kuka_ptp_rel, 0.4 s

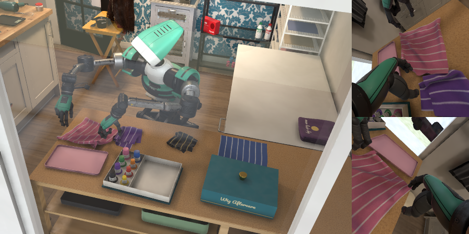R joints 111 38 -76 79 80 -68 12, 704 -129 875, 0 0 -100, 87 49 0, 60, tips 15 9 124, 24 84 126, 7 84 125, -10 40 66, -21 39 60. L joints 121 40 -89 85 98 -74 -4, 625 117 864, -13 18 -98, -63 75 22, 60, tips 15 -10 124, 24 -84 126, 6 -85 126, -10 -40 66, -21 -39 59. Torso joints 89. Base. Camera 1556 1143 1993, -67 -46 -59, -60 79 7

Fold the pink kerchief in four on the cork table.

R: PTP_REL {A1 0.25, A2 0.00, A3 -0.70, A4 1.80, A5 -1.74, A6 -1.02, A7 4.53}
R: GRIP(60.3)
L: PTP_REL {A1 1.42, A2 1.37, A3 -1.27, A4 5.30, A5 -7.20, A6 2.24, A7 18.42}
L: GRIP(59.9)
